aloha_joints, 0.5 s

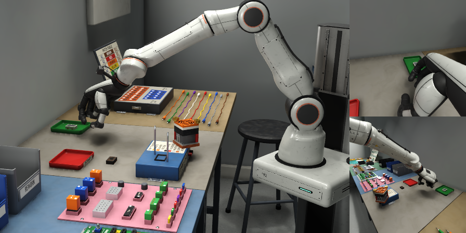R joints 48 26 93 -40 29 72, 540 -563 874, 37 -2 -93, -9 -100 -1, 24, tips 23 35 155, 24 98 156, 9 62 105, -14 57 94, -30 55 85. Torso joints 387. Base. Camera 1483 868 1434, -66 -69 -29, -73 69 1
[0.842, 0.452, 1.629, -0.703, 0.505, 1.263, 0.17, 0.023, 0.035, 0.155, 0.024, 0.098, 0.156, 0.009, 0.062, 0.105, -0.014, 0.057, 0.094, -0.030, 0.055, 0.085, 0.387, 0.000, 0.000, 0.000]

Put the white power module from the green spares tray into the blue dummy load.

[1.003, 0.567, 1.453, -0.018, 0.458, 0.349, 0.18, 0.023, 0.035, 0.155, 0.023, 0.098, 0.156, 0.009, 0.062, 0.105, -0.014, 0.057, 0.093, -0.030, 0.055, 0.085, 0.387, 0.000, 0.000, 0.000]
